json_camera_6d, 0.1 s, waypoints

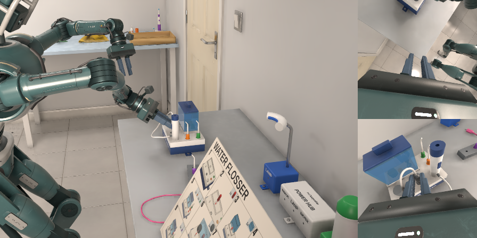R -34 17 1480, 84 53 9, -15 40 -90, 14. L -223 -197 1679, 25 97 1, -84 22 -50, 21. Base. Camera 696, -1 -92 -40
{"right": {"position": [-0.034, 0.017, 1.480], "rotation": [0.514, -0.746, -0.423, -0.154, 0.404, -0.902], "gripper": 0.014}, "left": {"position": [-0.223, -0.197, 1.679], "rotation": [0.480, -0.121, -0.869, -0.839, 0.224, -0.495], "gripper": 0.021}, "base": [0.000, 0.000, 0.000]}

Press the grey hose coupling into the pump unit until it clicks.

{"right": {"position": [-0.032, 0.022, 1.483], "rotation": [0.514, -0.746, -0.422, -0.153, 0.404, -0.902], "gripper": 0.000}, "left": {"position": [-0.223, -0.198, 1.679], "rotation": [0.474, -0.119, -0.872, -0.844, 0.221, -0.489], "gripper": 0.021}, "base": [0.000, 0.000, 0.000]}
